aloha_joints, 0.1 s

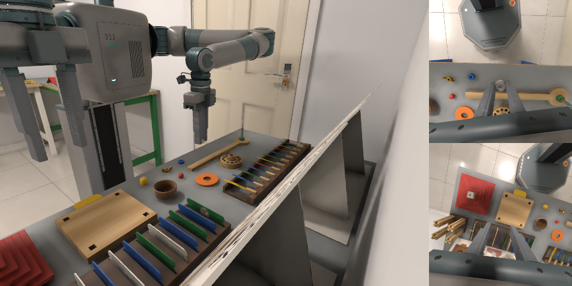R joints 122 76 -110 125 -78 95 -132, 443 -421 213, 0 0 -100, 0 100 0, 50. L joints 91 21 -101 129 -96 81 -70, 409 35 61, 0 0 -100, -2 100 0, 26. Torso joints 660. Base. Camera 809 -586 356, -45 81 -39, 87 49 2
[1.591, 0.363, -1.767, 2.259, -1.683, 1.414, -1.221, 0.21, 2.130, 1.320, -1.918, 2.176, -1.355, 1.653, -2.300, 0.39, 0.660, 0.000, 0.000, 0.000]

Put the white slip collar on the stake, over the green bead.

[1.661, 0.548, -1.728, 2.272, -1.584, 1.439, -1.405, 0.13, 2.130, 1.319, -1.917, 2.176, -1.354, 1.653, -2.298, 0.39, 0.660, 0.000, 0.000, 0.000]
